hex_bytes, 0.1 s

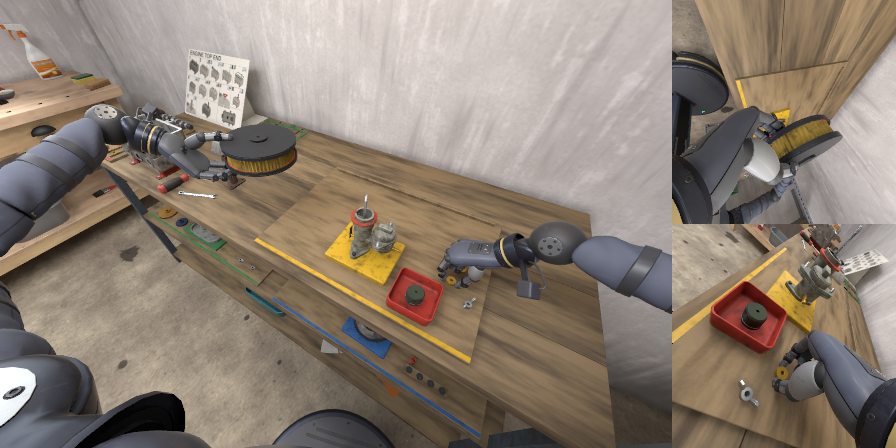R 274 513 308, 0 100 0, -83 0 56, 8, tips 15 30 125, 16 63 125, 7 44 66, -10 41 59, -22 41 53. L -232 284 506, 98 -16 10, -16 -99 -2, 42, tips 15 -19 124, 21 -76 126, 4 -76 125, -13 -75 122, -28 -72 110. Base. Camera 540, 0 72 69, 100 0 0

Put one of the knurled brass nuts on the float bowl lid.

7FB80875A800800800FFF800800800800800800800800800800800800800800800800800800800800800B7A800800800800800800800800800800800800800800800800800800
